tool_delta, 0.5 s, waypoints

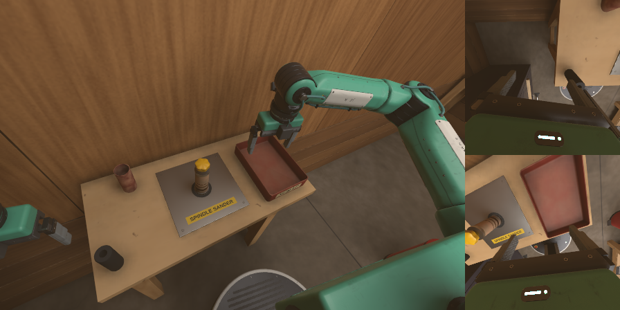R 169 451 409, 0 100 0, 95 0 30, 110. L -338 484 118, 0 100 0, 95 0 30, 110. Base. Camera 638, 10 77 63, 99 -13 0

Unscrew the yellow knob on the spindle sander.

R499513497500500492460 L505512499500500510460 B500500500
